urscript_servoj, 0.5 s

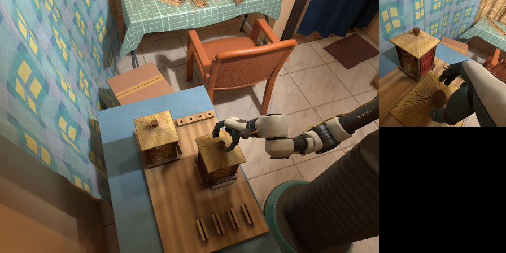R joints 28 8 98 -26 -96 79, 542 -372 277, 41 5 -91, 13 -99 0, 57, tips 15 11 125, 24 82 126, 7 83 126, -10 40 66, -22 39 59. Torso joints 431. Base. Camera 844 -23 1100, -23 -47 -85, -91 42 1
servoj([0.4891, 0.1396, 1.7102, -0.4550, -1.6751, 1.3814])
rq_move(104)
set_thumb([0.015, 0.011, 0.125])
set_index([0.024, 0.082, 0.126])
set_middle([0.007, 0.083, 0.126])
set_ring([-0.010, 0.040, 0.066])
set_little([-0.022, 0.039, 0.059])
set_torso([0.431])
set_base([0.000, 0.000, 0.0000])

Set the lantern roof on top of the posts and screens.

servoj([0.4637, 0.1542, 1.9332, -0.4575, -1.8559, 1.2988])
set_index([0.024, 0.083, 0.125])
set_middle([0.007, 0.083, 0.125])
set_ring([-0.010, 0.040, 0.065])
set_little([-0.021, 0.039, 0.059])
